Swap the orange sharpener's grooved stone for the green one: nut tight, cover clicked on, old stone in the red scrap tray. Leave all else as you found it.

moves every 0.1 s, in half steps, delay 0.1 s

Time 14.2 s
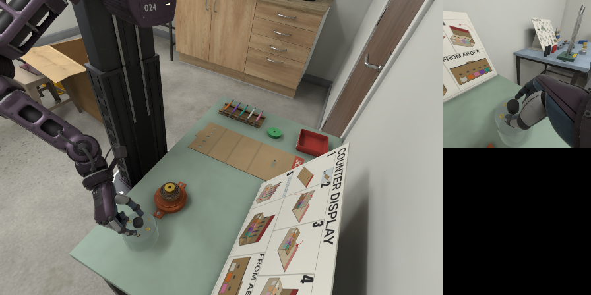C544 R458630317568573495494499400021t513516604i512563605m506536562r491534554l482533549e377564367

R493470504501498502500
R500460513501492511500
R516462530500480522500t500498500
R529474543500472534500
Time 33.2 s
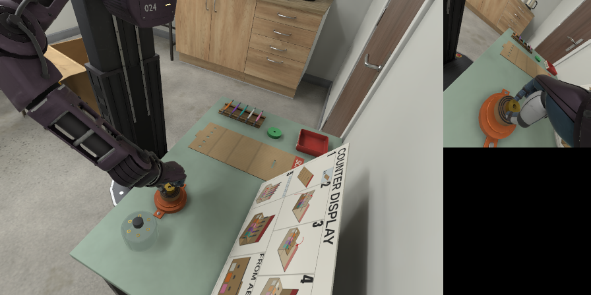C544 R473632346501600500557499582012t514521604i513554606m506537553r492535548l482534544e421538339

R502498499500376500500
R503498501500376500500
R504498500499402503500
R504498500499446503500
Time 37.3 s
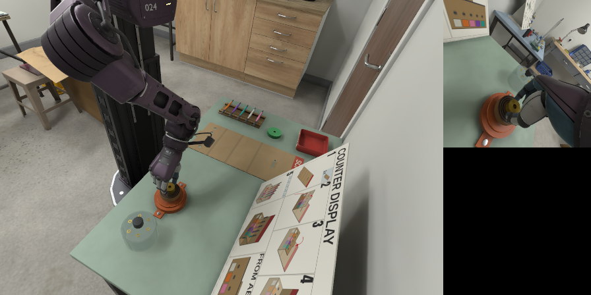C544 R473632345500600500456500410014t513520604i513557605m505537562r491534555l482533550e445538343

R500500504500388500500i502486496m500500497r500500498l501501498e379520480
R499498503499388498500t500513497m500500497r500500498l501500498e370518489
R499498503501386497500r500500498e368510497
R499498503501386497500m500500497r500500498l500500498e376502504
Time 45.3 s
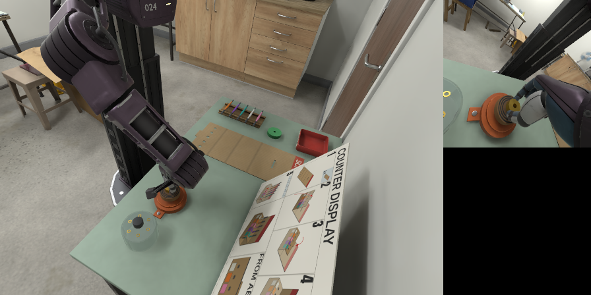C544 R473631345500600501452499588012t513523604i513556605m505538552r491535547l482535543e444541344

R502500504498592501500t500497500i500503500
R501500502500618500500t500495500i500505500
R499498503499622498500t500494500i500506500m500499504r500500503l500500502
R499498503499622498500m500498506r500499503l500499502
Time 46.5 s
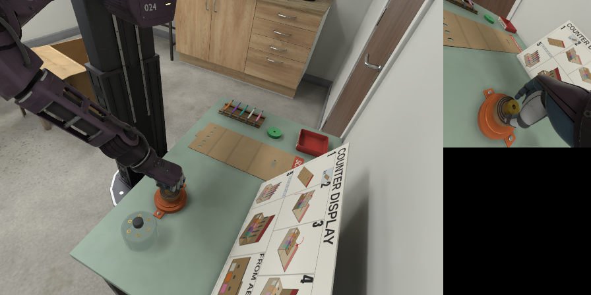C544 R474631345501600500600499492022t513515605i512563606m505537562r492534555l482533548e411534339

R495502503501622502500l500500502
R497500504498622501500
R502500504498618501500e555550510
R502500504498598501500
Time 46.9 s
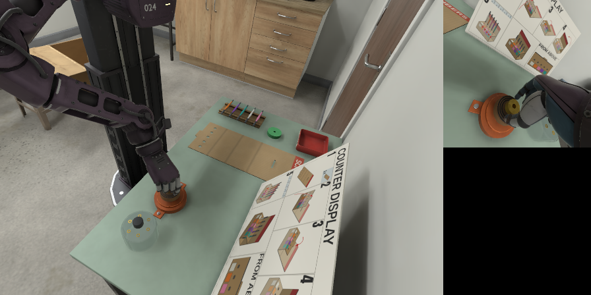C544 R473631345500600500562500422022t513515605i512563606m505536562r492534555l482533550e411544341

R502500504498572501500e555520505
R501502506500558500500e585478494
R502500504500554500500e608450491
R502498499499568503500t500507500i500494500e623442499
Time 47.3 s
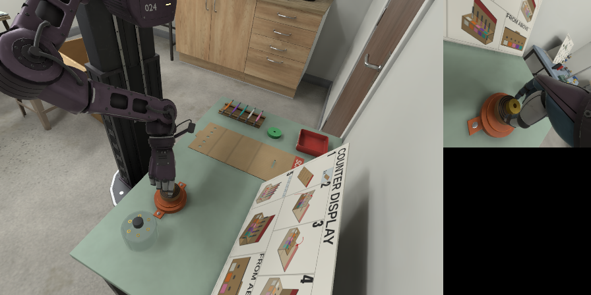C544 R473632346501600500512500401022t513515605i512563606m505536562r492534555l482533550e423548342

R501498497499592503500e617454513
R500496500499594503500i500493500e590468516
R501496502499570503500t500506500i501493500e555486514
R499498503499534503500t500501500i500495500
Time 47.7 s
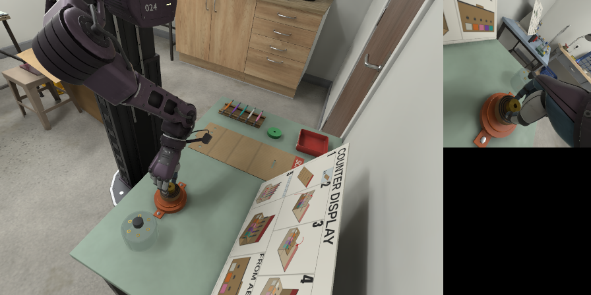C544 R473631345500600500458500409014t513521605i512558606m505536562r492534555l482533550e444539343

R499498503500506500500t501507498i501493498
R499498503500472500500t502513496i501488496m500500498r500500498l500500498
R499500503500430500500t502518494i502484494m500500497
R499500503500400500500t502517495i502485495r500500497l501500498e446498483
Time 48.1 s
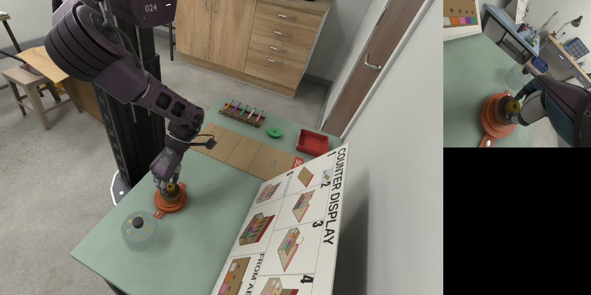C544 R473631345500600500451500413012t512522605i513556606m506536562r492534555l482533550e446538343

R500498504500388500500t501517495i503485495m500500497l501500498e405510477
R499498503500386500500m500500497r500500498e379518480
R501498502499386498500t500516495r500500498l500500498e367518488
R501498502501386497500e368510497
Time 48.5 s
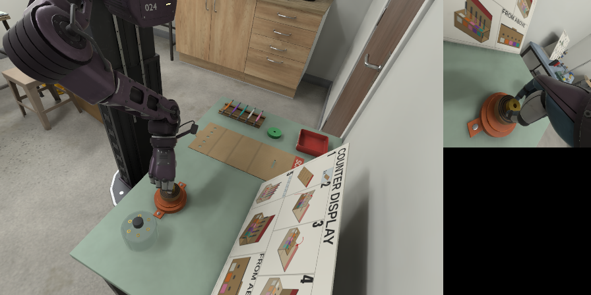C544 R473631346499600500519500402011t514523605i513556605m506537558r492534552l483533547e432540340

R501498502501386497500i502484495m500500497r500500498l500500498e377506506
R500498500499386498500
R500496500499384498500r500500498l500501498
R503496501499386498500
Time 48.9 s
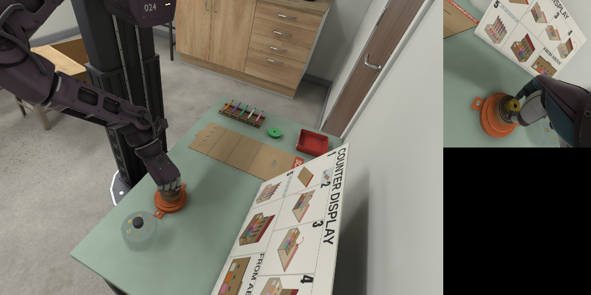C544 R473632346500600500576500435011t513523604i513556605m506537556r492534551l482533545e410540340

R503498501502386499500m500501499r500501498
R503498501502386499500
R503496501502386499500
R503496501500386500500m500501499r500501499l500501499e548508497
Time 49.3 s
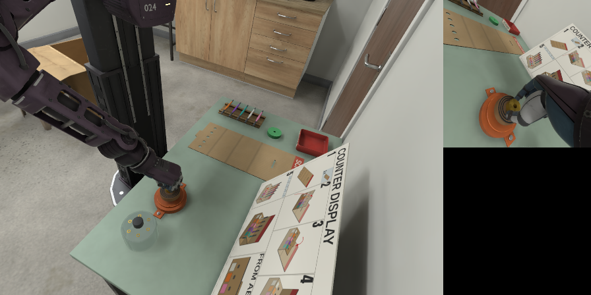C544 R473631346501600500599499517012t514522604i513556605m506537554r492534548l482534544e411534338

R503496501500386500500e540530504
R501498502499386503500
R500498500499388503500
R503498501501386502500
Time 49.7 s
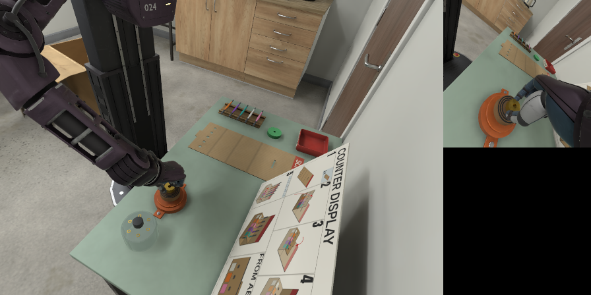C544 R473631346501600500559499580012t514522604i513555605m506538553r492535547l482535543e420537339

R503498501501386502500
R503498501500386500500
R503496501500386500500t498516495r499501499
R503496501499408503500
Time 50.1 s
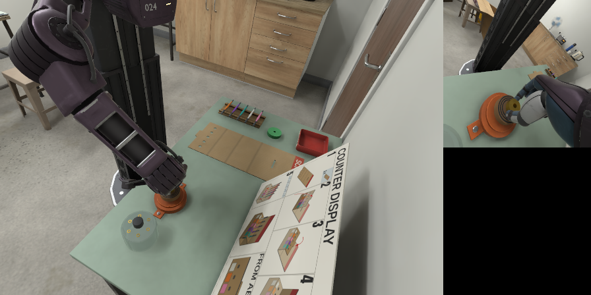C544 R473631345501600501487499599012t514523604i513556605m506538553r492535547l482535543e437541341

R504498503499448503500
hold
hold
hold
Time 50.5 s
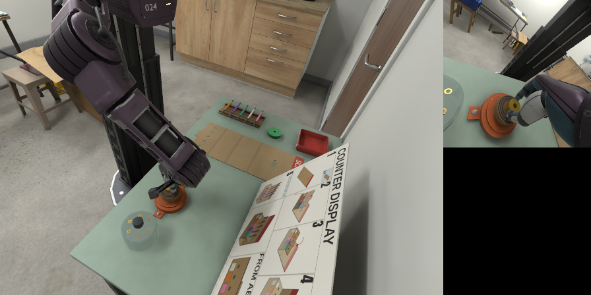C544 R473631345499600501448499585012t513523604i513556605m506538553r491536547l482535543e445541344

R502498504500504500500t499508498i501492498
R502498504500516500500t501500500i500499500
R501498502499554498500t500498500i500502500
R501498502499592498500t500496500i500504500
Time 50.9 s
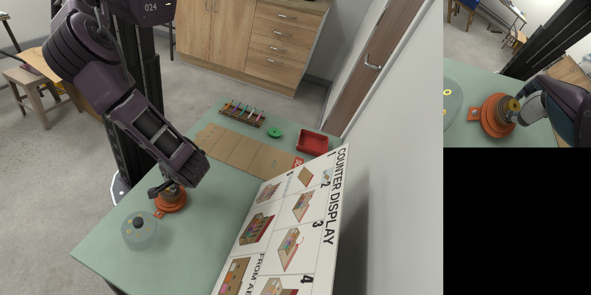C544 R473631345499600501449499586012t513522604i513556605m506538553r491536547l482535543e444542344

R501498502500616500500t499494500i500506500m500499502r500500501l500500501
R499498503500622500500t500494500i500505500m500499506r501497503l500498504
R499498503500622500500t500496500i500503500m500498506r500498505l500499503e404480485
R499498503499622498500t500499500m500499506r500499503l501498505
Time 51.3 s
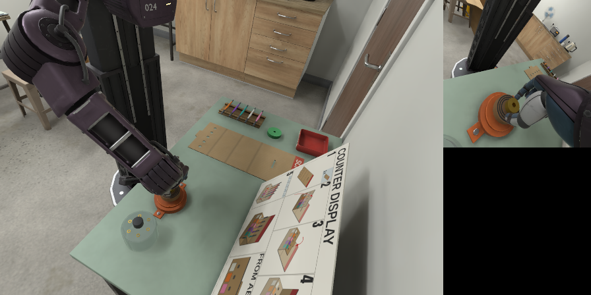C544 R473631345500600500518500598021t513516605i513563606m506537555r491535548l481535544e430541340

R499498503499622498500m500500504r500500502l500500503
R499498503501624497500m500500503r500501503l500500501
R499498503501622497500l500500501
R502498504501624497500r500501503
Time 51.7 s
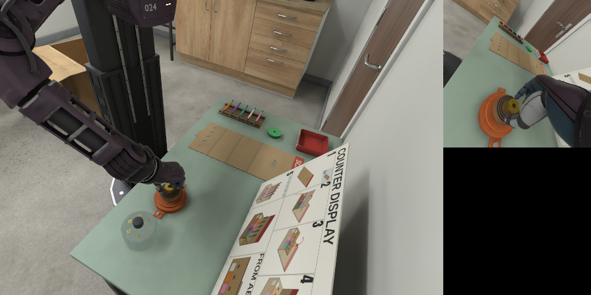C544 R473631345500600500579500562022t513515605i513564606m506537561r492534551l482533548e414536339

R502496504501624497500r500500502e483500502
R499498503500622500500l501500501e472532510
R494500501499622503500e473558517
R495502503499624503500m500500501r500499501
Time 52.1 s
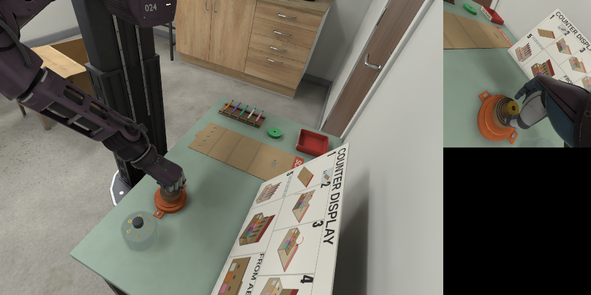C544 R474631345502600500596498474022t513515605i513564606m506536562r492534555l482533549e410536339

R497502504501624502500
R502500504500618500500e556548509
R502500504498596501500
R502500504498568501500e550522505
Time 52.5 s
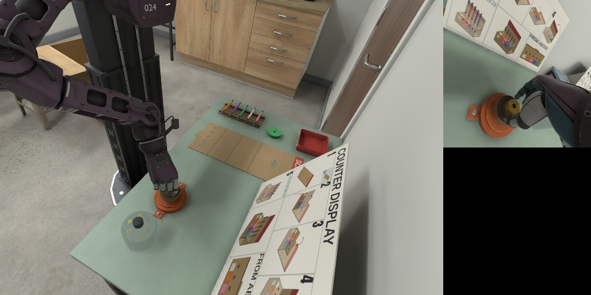C544 R473631345501600501545500411022t513515605i513564606m506536563r492534556l482533549e413547341

R501502506501554502500e574484495
R502500504500550500500e602456492
R503498501498558501500t500505500i500494500e615444496
R502498499499584503500e618454511
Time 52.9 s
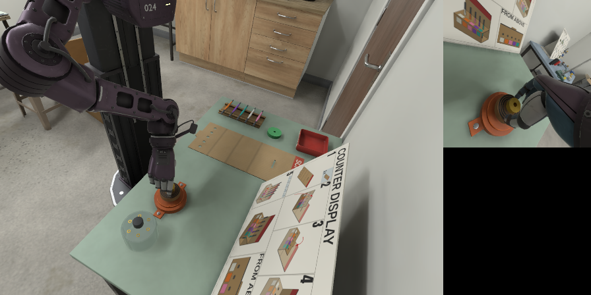C544 R473631346501600501505501400022t513515605i513564606m506536563r492533556l482533549e427545341

R502496499499598503500t500505500i500494500e601466517
R503496501499578503500t500504500i500494500e567482517
R501498502499546503500t500504500i500494500
R499498503501514502500t500503499i500495499
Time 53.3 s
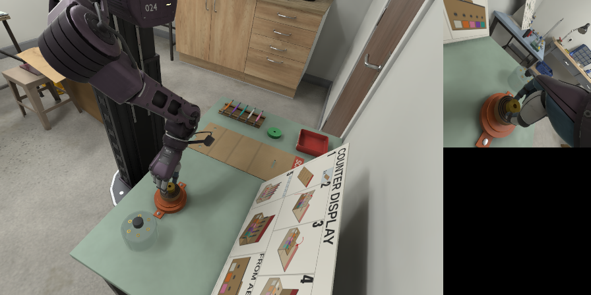C544 R473631345500600500452500412015t513520605i513558606m506536563r492533556l482533549e446539343

R497498504500484500500t501508498i501491497m500500498r500500498l500500499
R499500503500440500500t501513496i502487495m500500497l500500498e489484492
R500500504500404500500t501515496i502486495r500500497e458492484
R500498504500384500500m500500497l501500498e414506477
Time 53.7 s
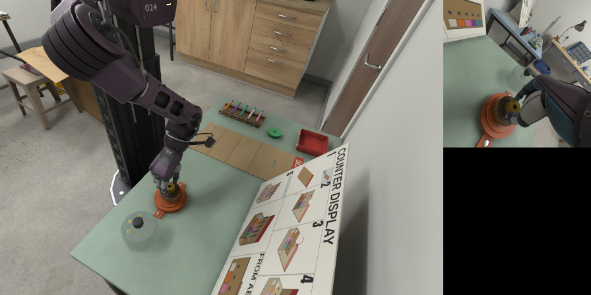C544 R473631345500600500459500409013t514521604i513555605m506536561r492533554l482533549e446538343

R498498505500380500500t499515496i502486496m500500497r500500498l501500498e378520478
R497498504499380498500t499514496r500500498e366516484
R497498504499380498500m500500497r500500498l500500498e366508493
R499496503499380498500e370502502
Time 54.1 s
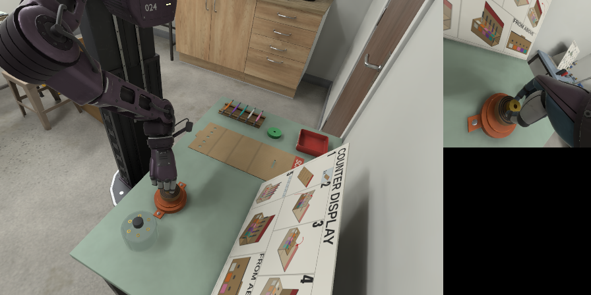C544 R473631346499600500535500406012t514522604i513556605m506536558r492533552l483533546e427540339

R498496501499378498500t498514496m500500497r500500498l500500498e393492506
R499496498499378498500
R499496498499378498500
R501496497499380498500i502485495m500501498r500501498l500501499
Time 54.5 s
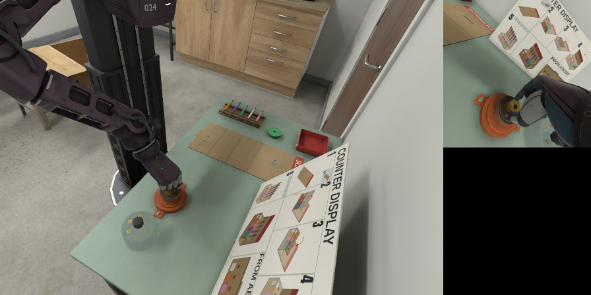C544 R473631346500600500592500460012t514522604i513556605m506537555r492533550l482533544e408538340

R502496499501380497500
R502496499500380500500e548488493
R504496498500380500500e545512499
R501496497498380501500e545530504
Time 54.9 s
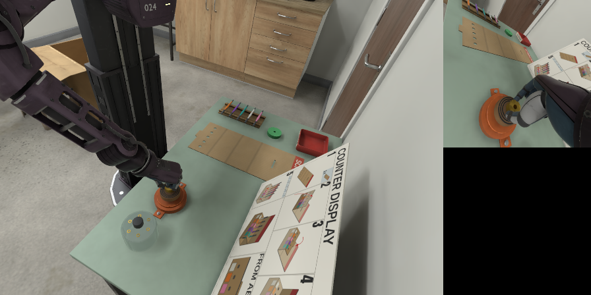C544 R473631346501600500593499538013t514521604i513555605m506537553r492534548l482534543e414534338

R501498497498378501500
R502498499498380501500
R504498498500380500500
R504498498500380500500
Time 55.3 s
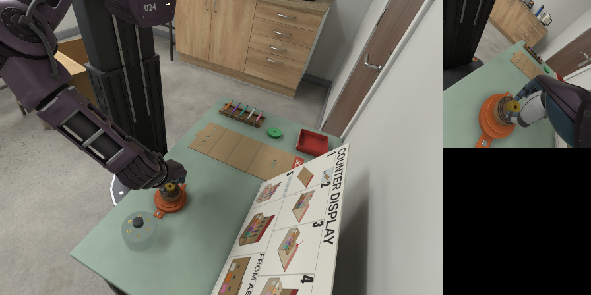C544 R473631346501600500537499593012t514521604i513555605m506538553r492534548l482534543e425539339

R504498500498388501500
R504494500498416501500
R504492500498442501500
R504488500500454500500
